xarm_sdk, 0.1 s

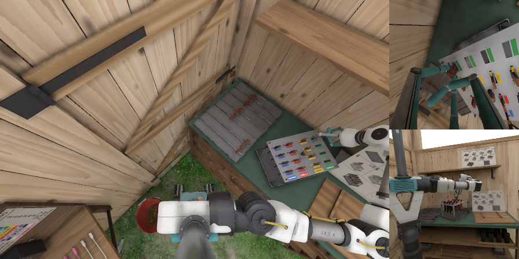R 369 -677 206, 38 10 -92, -67 72 -20, 45, tips 0 -20 199, -38 -22 122, -19 11 200. Base. Camera 50 -14 1033, 42 0 -91, -1 -100 -1
arm.set_servo_cartesian([369.4, -676.6, 205.8, -168.0, 19.8, -132.8])
arm.set_gripper_position(216)
arm.move_thumb(0.0, -20.1, 199.4)
arm.move_index(-37.8, -22.3, 121.8)
arm.move_middle(-18.9, 11.2, 200.2)
base.move(0.0, 0.0, 0.0)

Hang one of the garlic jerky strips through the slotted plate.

arm.set_servo_cartesian([367.9, -678.2, 188.0, -168.4, 19.1, -132.9])
arm.set_gripper_position(143)
arm.move_thumb(0.0, -18.0, 199.3)
arm.move_index(-37.6, -22.3, 121.6)
arm.move_middle(-16.1, 7.7, 199.2)
base.move(0.1, 0.1, 0.0)
